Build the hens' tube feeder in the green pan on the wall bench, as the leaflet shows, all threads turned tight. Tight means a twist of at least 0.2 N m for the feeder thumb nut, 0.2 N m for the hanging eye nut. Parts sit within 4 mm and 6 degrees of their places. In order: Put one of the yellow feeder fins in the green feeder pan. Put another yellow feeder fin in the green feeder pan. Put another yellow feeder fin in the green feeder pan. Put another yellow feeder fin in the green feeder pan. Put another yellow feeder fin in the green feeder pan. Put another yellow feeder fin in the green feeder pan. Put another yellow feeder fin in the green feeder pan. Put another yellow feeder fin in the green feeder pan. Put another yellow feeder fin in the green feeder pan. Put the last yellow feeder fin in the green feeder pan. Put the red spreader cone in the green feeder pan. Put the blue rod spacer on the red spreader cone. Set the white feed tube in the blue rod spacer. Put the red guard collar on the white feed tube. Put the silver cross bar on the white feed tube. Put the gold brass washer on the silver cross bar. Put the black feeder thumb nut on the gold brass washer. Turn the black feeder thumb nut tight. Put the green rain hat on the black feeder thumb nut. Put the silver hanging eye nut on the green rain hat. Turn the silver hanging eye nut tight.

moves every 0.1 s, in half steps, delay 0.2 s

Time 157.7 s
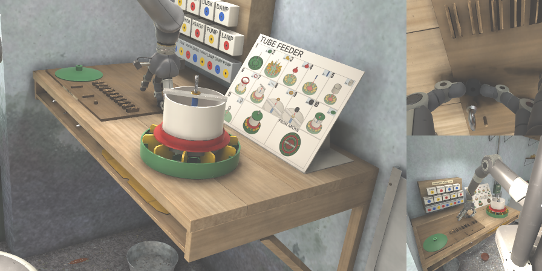C523 R478639642498600505465495593023t500473657i530619662m500520659r470614666e410505607

R512418445500494500500i500492505r500496503e484450459
R519420418500492502500i500492505r500496502e488452448
R521428404500488502500i500492505r500495503
R522432398500486502500i500492505r500499501
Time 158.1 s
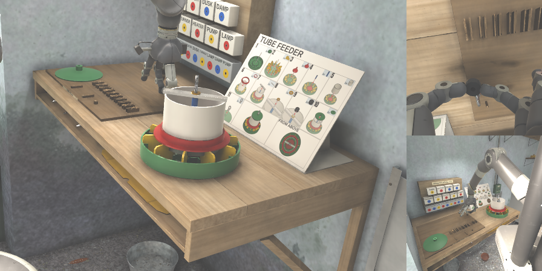C523 R480623634499600505461495592022t500474658i530609669m500520660r470609669e406495599

R523432400500482502500
R527430401500478500500
R529432401498480500500
R532436400498484502500
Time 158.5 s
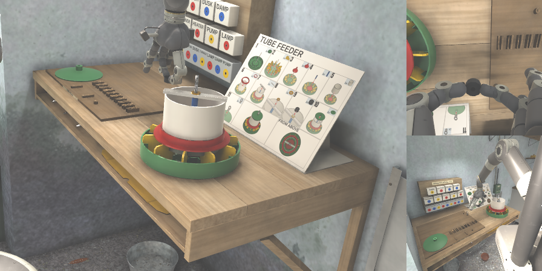C523 R485607611498600505450494586022t500474658i530601674m500520660r470605672e404487585

R534440398500488502500e504494460
R536446396500488500500
R536446396498488500500
R536446398498490500500
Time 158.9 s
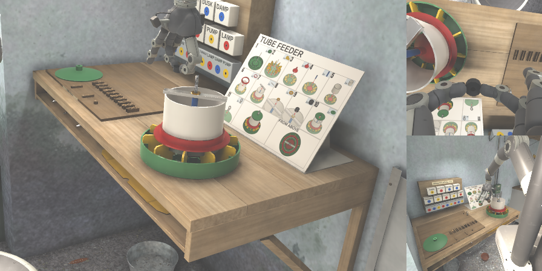C523 R492593589497600505439494579022t500474658i530600675m500520660r470606671e405484575

R533450402500492500500
R530454410500492502500
R523466431498492500500
R517482458
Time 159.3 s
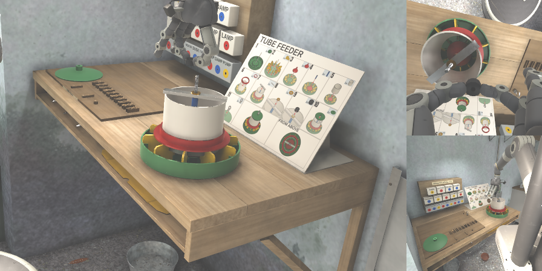C523 R500581566497600504433494574022t500474658i530600675m500520660r470606671e408486565

R507492481500498500500
hold
hold
hold
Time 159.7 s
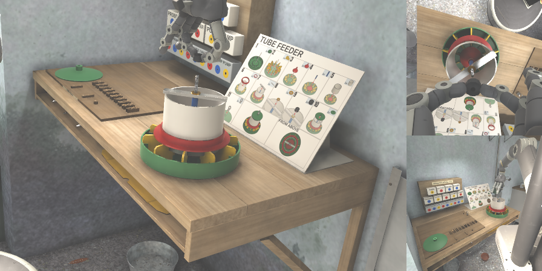C523 R503578558496600504431494572022t500474658i530600675m500520660r470606671e409487563

R500516500496500497500
R500532500495500495500
R500538502497500493500
R498536502497500493500e496496512
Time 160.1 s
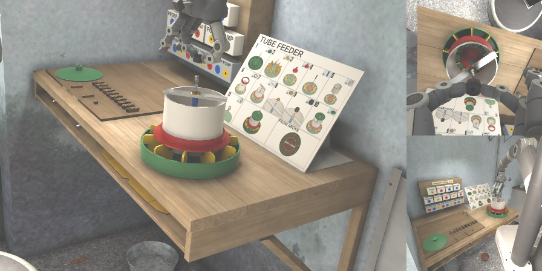C523 R503580558498600503431496572022t500474658i530600675m500520660r470606671e409487564

R498528500
R500520502
R500510498
hold
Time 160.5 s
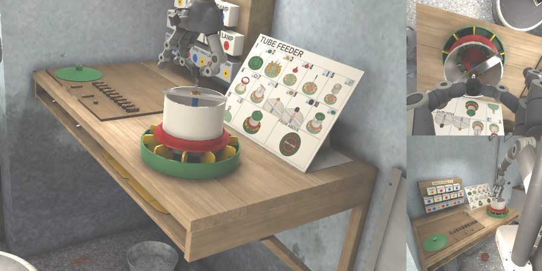C523 R503587558501600501431500572022t500474658i530600675m500520660r470606671e409487565

hold
R500500500
R500504500
R500522500
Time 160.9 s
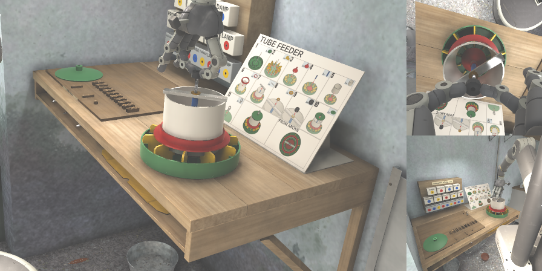C523 R503588558501600501431500572022t500474658i530600675m500520660r470606671e409487565

R500538500
R500540500
R500532500
R500518500
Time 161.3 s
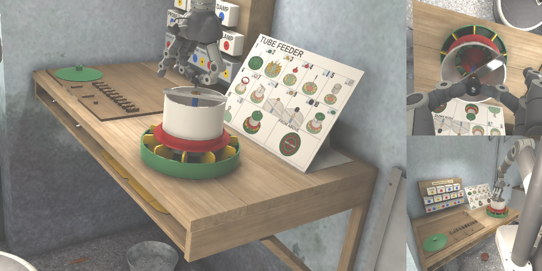C523 R503594558501600501431500572022t500474658i530600675m500520660r470606671e411489565

R500506500
hold
R500502500
hold
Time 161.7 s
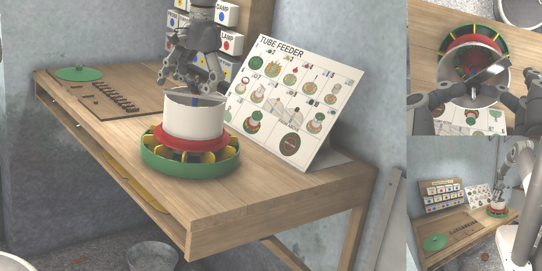C523 R503597558501600501431500572022t500474657i530600675m500520660r470606671e412489565

hold
R500500500500504500500t500509495m500488495
R500500500500512500500m500487495
R500500500500530500500
R500500500500552500500
R502500500500576500500t500509496
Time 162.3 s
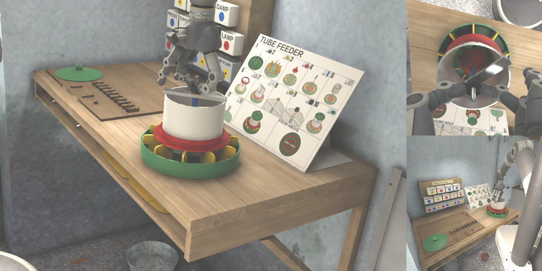C523 R503597558501600501436500577022t500475657i530600675m500520660r470606671e412489566

R502500500500596500500e503506535
R502500500500604500500
R502500500498604500500
R502500500498604500500
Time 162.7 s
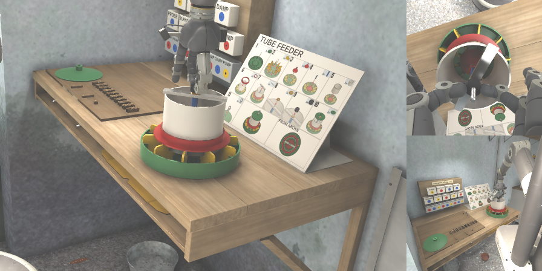C523 R503597558501600500494500600022t500475657i530600675m500520660r470606671e412491572

R502500500500606500500
R500500500500608500500e506516539
R500502500500608500500
R502502500500608500500
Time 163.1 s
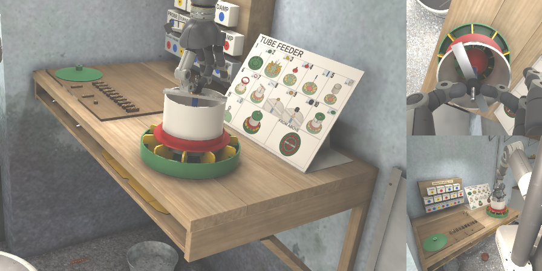C523 R503597558501600499570500572022t500475657i530600675m500520660r470606671e413493580

R500502498500610500500
R500500500500610500500e508524538
R500502500500610500500
R500502500500614500500
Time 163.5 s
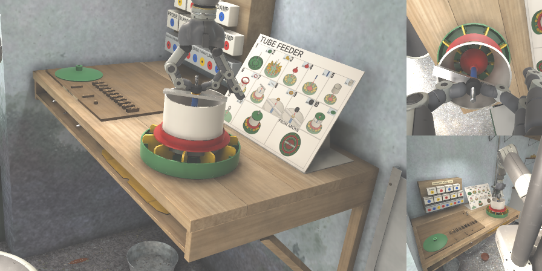C523 R503597558500600499600500495022t500475657i530600675m500520660r470606671e414498588

R500500498500614500500e510532538
R500502498500614500500
R500502500500614500500
R500502500500614500500
